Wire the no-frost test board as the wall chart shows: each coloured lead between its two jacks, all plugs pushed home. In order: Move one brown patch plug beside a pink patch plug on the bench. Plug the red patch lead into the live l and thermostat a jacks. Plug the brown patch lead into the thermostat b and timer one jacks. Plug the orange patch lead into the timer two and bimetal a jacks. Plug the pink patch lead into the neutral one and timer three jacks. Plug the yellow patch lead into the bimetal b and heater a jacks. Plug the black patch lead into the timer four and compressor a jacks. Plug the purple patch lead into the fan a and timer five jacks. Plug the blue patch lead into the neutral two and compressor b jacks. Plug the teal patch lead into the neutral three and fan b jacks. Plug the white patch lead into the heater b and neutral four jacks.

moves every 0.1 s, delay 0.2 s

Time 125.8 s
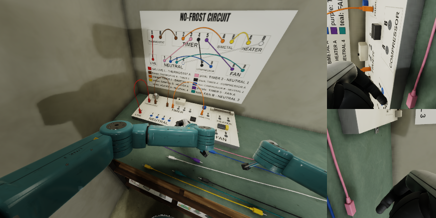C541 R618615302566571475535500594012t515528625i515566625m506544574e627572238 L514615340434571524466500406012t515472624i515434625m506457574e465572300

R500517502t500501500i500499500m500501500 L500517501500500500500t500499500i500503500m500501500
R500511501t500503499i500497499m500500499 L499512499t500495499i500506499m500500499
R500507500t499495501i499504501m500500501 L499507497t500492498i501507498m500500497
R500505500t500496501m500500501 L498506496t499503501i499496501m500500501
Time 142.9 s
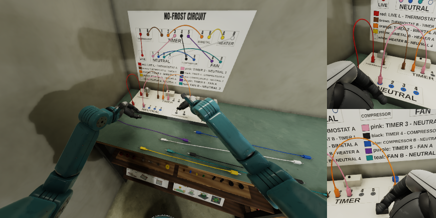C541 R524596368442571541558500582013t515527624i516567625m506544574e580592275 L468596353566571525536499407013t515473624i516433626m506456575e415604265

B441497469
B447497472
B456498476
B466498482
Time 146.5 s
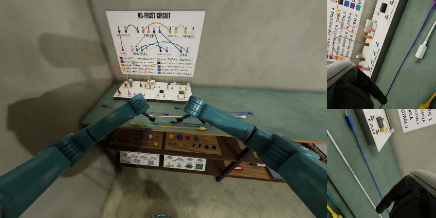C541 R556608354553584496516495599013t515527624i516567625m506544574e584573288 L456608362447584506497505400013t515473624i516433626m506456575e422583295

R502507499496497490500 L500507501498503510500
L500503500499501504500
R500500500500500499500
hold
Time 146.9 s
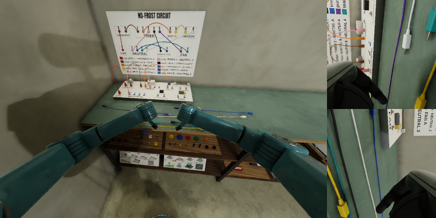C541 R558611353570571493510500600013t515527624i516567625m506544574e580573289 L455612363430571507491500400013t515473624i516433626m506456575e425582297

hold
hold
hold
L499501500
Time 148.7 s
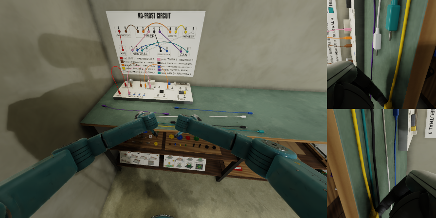C541 R557626354570571494509499600008t515531624i515563625m507543573e577578288 L455626363429570506492500400008t515470624i516437625m506456574e428587294

Ri500497501 Lt501494500
Rt500505500 Lt501495500i501505500
Rt500504500i501495500 Lt501495500i501506500
Rt500504500i501493499 Lt501495500i501506500
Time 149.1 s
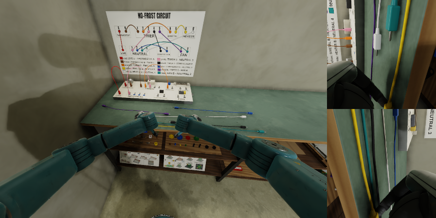C541 R557626354570571494509499600005t515533624i515562625m507543574e577578288 L455626363429570506491501400004t514467625i515438626m506456574e428587294

Rt500504500i501492499 Lt500499499i500503499
R501503499t500503499i501493498 Lt501494498i501508497m500500499
Rt501509497i502487496m500500498 Lt501489496i502513495m500500497
Rt501515495i503482494m500500497 Lt502485495i503516494
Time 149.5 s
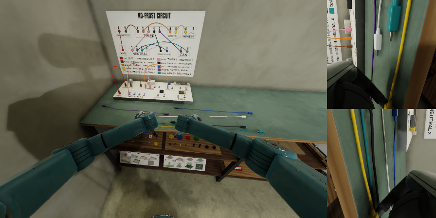C541 R556626354570571495508499600001t515536625i515560627m507543574e577578288 L455626363429570507491501400001t515464625i515440627m506456574e428587294

Rt501516495i503481494 Lm500500497
Ri503481493m500500497 Lm500500497
Rm500500497 Lm500500497
Rm500500497 Lm500500497
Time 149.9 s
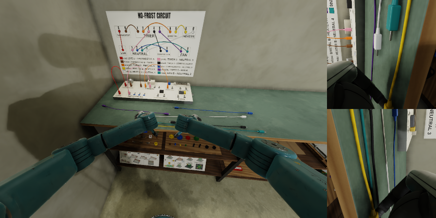C541 R556626354570571495509499600000t515538624i515560627m507544572e577578288 L455626363429570507491501400000t515463624i516441626m506456571e428587293

Rm500500497 Lm500500497
hold
Rm500500497 Lm500500497
hold
Rm500500497
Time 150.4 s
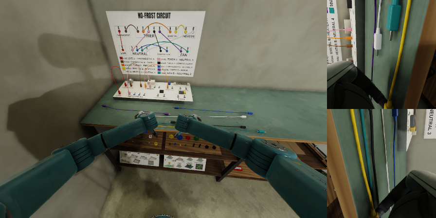C541 R556626354570571495509499600000t515538624i515559626m507544567e577578288 L455626363429570507491501400000t515463624i516441626m506456566e428587293

R501499498499500502500 L499498499499499497500m500499497
R500488496499501509500m500501497 L499487498499499490500
R499476495501501516500 L499475497498499484500t501487496
R497469495502502519500 L500469496498499482500t501490497i501511496
R496471493502503519500e521492496 L500471495499499481500t501489496i501513496e481493499
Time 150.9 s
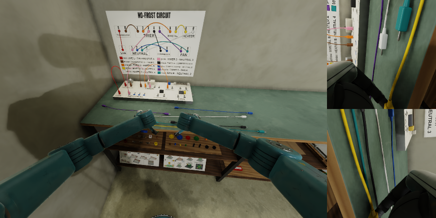C541 R556623353564576494509500600000t515537625i516559626m507544564e579577287 L455623362436577505492501400000t515463624i516442626m506455563e426586293

R495475492502504518500 L499474494499498481500t502487495i502514495
R494476490502504518500 L499476492499497481500t502486495i503515495
R493479488502505518500 L499479491499497482500
R492481488503506518500 L500481490499496482500
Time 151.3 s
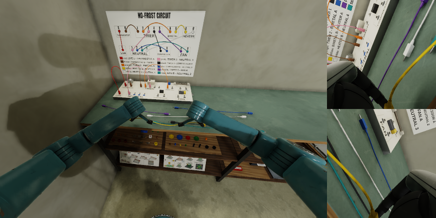C541 R553612350541591495513499599000t515537625i516559626m507545563e588575285 L456612360459591503494501400000t515463624i516442626m506455562e418584292

R491483487503506518500 L500483490499496482500i502514495
R490485486503507518500 L501485489499495482500t502488496i501512495
R488487485504508517500 L503487489500495483500t501493498i500508497
R487489485504508516500 L504489489500495483500t502494499i500507498m500500501
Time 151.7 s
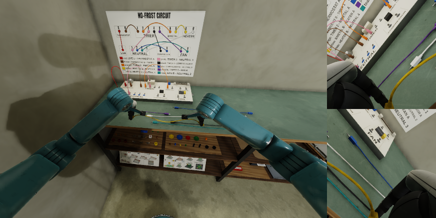C541 R549604345516599497521500598000t515537625i516559626m507545563e593577282 L457604356484599500500500400000t515463624i517442626m506455562e413585289

R486491485505508516500 L504491489501494483500
R485492486505509516500e501511491 L505492489501494483500
R484493486506510516500 L507493488501494483500t501493498m500501501
R483494487506510515500 L508494489501493484500
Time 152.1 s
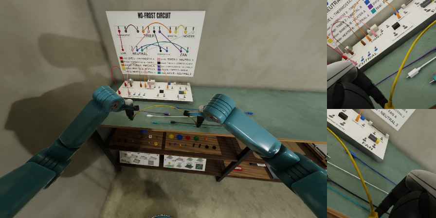C541 R542600339492600503533499595000t515537625i516559626m507545563e594581278 L459600351509600501508500400001t516464625i516441626m506455563e410588285

R483496487506511514500 L509496489502493484500
R482497488507511514500 L510497490503493485500
R481497489508511513500 L511498490503493485500
R481498491508511513500 L513498490503493485500
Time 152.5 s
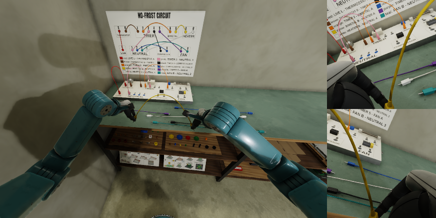C541 R535597334472595515547500588000t515537625i516559626m507545563e593587274 L464597347531595506518500402000t516464625i516441626m506456564e410593279

R480500492508512512500 L514499490503492486500e506514482
R480501493509512511500 L515500491504492486500
R479501494509513511500 L516501492505492486500
R479501496509513511500 L517501493505492486500
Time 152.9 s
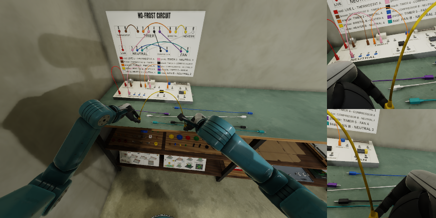C541 R526596331459586531561500579000t515537625i516559626m507545563e587594270 L470596343549586514528500404000t516464625i516441626m506456564e412600272

R479501498510513510500e478512494 L518501493505492487500
R482501499509512508500e481509495 L516501494504492489500
R489501499505507505500e488505497 L510501496502495493500
R496500499502502502500
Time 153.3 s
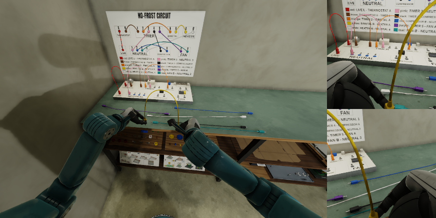C541 R517596330455574550574500567000t515537625i516558626m507545563e578600266 L477596340562574527539500408000t516464625i516441626m506456564e418606263

hold
hold
hold
B504498501
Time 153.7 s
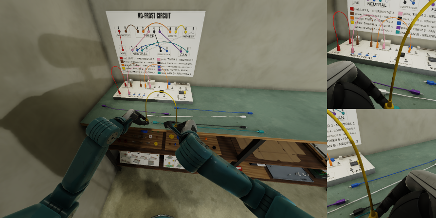C541 R515596330455571555577500564000t515537625i516558626m507545563e575601265 L479596340564571529542499409000t516464625i516441626m506456564e421608260

B511493504
B520486508
B529480511
B537475514
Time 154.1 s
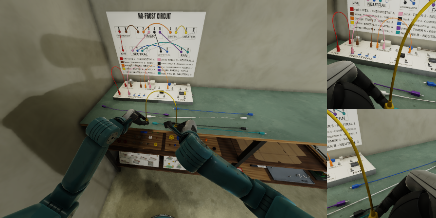C541 R516596330455571555577500564000t515537625i516558626m507545563e575601265 L479596340564571529542499409000t516464625i516441626m506456564e420608260

B544470516
R500501501 B549467518
B552465519
B554463520
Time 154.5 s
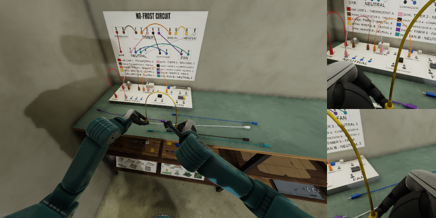C541 R516596330455571554577500564000t515537625i516558626m507545563e574601263 L479596340564571529542499409000t516464625i516441626m506456564e419608258

B554463521
Lt500493498 B553465520
B549467518
B544471516
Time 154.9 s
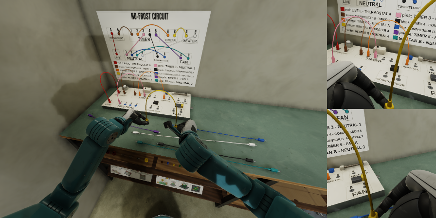C541 R515596330455571554577500564000t515537625i516558626m507545563e573601262 L479596340564571529542499409000t516464625i516441626m506456564e418608258

B537475514
B529480511
B520486508
L499499499501500500500 B511492505
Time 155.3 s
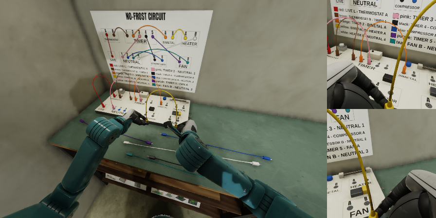C541 R515596330455571554577500564000t515537625i516558626m507545563e574601263 L479596340564571529542499409000t515464625i516441626m506456564e419608258

hold
hold
L500500499
hold
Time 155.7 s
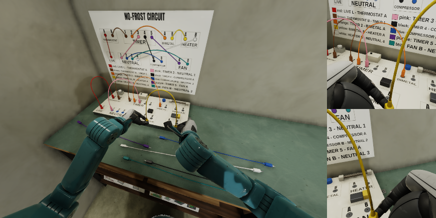C541 R515596330455571554577500564000t515537625i516558626m507545563e575601265 L479596340564571530542500409000t515464625i516441626m506456564e420608260

hold
hold
hold
hold
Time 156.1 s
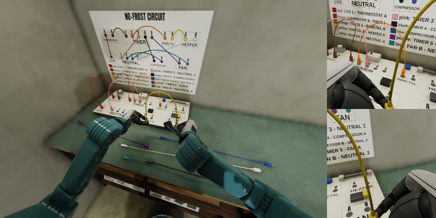C541 R515596330455571554577500564000t515537625i516558626m507545563e575601265 L479596340564571530542500409000t515464625i516441626m506456564e420608260

hold
hold
R502499517 L505500513500508500500
R505499535501500500500 L510500526500515500500
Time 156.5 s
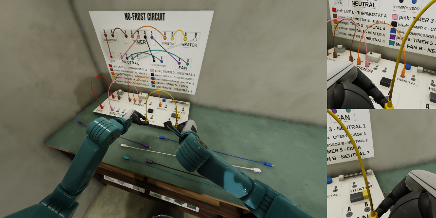C541 R515596330455571554577500564000t515537625i516558626m507545563e575601265 L479596340564571530542500409000t515464625i516441626m506456564e420608260

R506499544e502489515 L511500534500519500500i501508497
R506499543e501487516 L511500533500519500500t500491497i501510497
R506498542e499487516 L511498532500519500500t501489496i502511496m500499499
R505499542e497488515 L512499532500519500500t501488496i502512496
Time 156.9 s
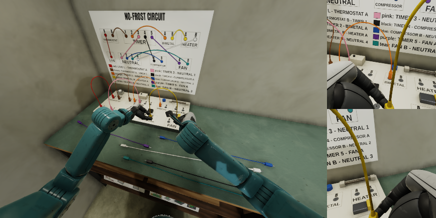C541 R517596344455571555577499564000t515537625i516558626m507545563e575599269 L483597350569571515522499403000t515464625i516442626m506456564e418604267

R505501542e496488515 L512500533500519499500t501487496i502514495
R505503542e495487515 L512499533501518499500t502486495i502515494
R505508542e494488513 L512498531501514500500
R505513541e492490512 L511499529501510500500
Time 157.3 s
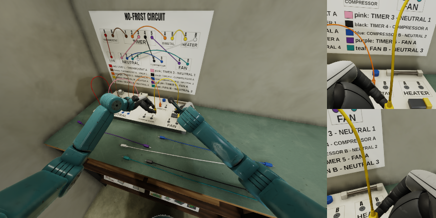C541 R519596361455571555577500564000t515537625i516558626m507545563e574593276 L488597362571571496495499400000t515463624i516442626m506455563e419596281

R505517537501500500500e491491510 L510499524500506500500
R503519533e490492509 L508499519
R503518528 L505499513t501488496i502512496
R502517524 L504501509t501492498i501508498
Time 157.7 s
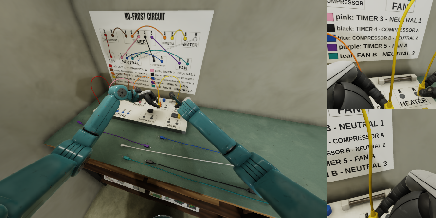C541 R521602377455570555577499564000t515537625i516558626m507545563e570589281 L492596373569571487482499402000t515464624i516442625m506455563e425587292

R502515521 L502500506t501493498i501506498
R501513518 L502500504m500500501
R501507511 L501499502
hold
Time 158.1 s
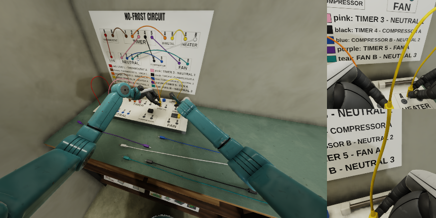C541 R522609387455570555577499564000t515537625i516558626m507545563e566586284 L494596376569571487482499402001t515464624i516442626m506455563e428585295

R501500500
hold
hold
hold
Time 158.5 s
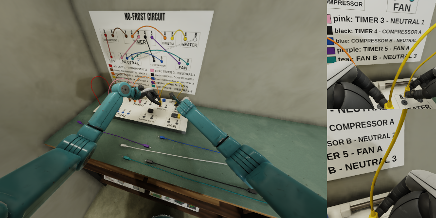C541 R522610389455570555577499564000t515537625i516558626m507545563e564584285 L494596377569571487482499402001t515464624i516441626m507455564e428584295

R500503500
R500505500
R499507500
R499507500
R500507500
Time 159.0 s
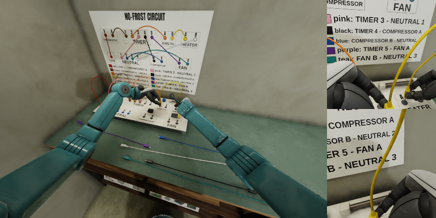C541 R522611389455570555577499564000t515537625i516558626m507545563e564585285 L494596377569571487482499402001t515464624i516441626m507455564e428584295

R500506500499500501500
R500504500
hold
hold
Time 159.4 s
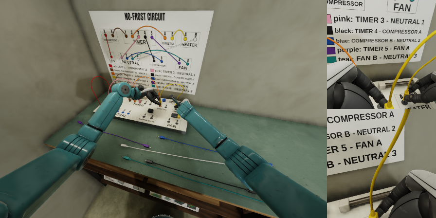C541 R522613389454570555577500564000t515537625i516558626m507545563e563585285 L494596377569571487482499402001t515464624i516441626m507455564e428584295

hold
Rt503524490i505475489m500500501
R500503500t505531485i507467484
R500505500t505532484i507466483
R500506500499500500500t504532484m500500499
R500508500i507466482
